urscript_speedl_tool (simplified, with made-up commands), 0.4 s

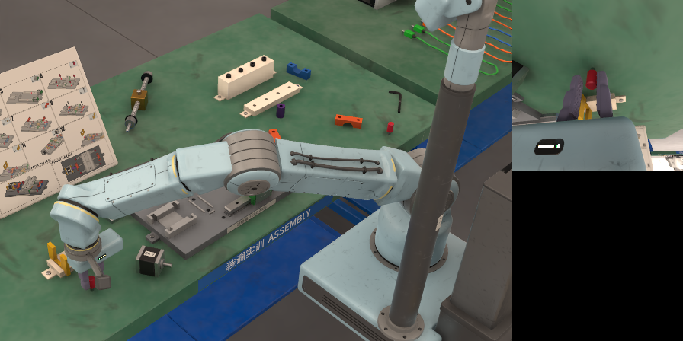R -278 1188 1091, 0 100 0, -72 0 -70, 22. Base. Camera 1217, 3 63 77, 100 -4 0

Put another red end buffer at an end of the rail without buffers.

speedl(in_tool([0.000, 0.000, 0.000, 0.00, 0.00, 0.00]), a=5)
rq_move(255)
set_base([0.000, 0.000, 0.000])
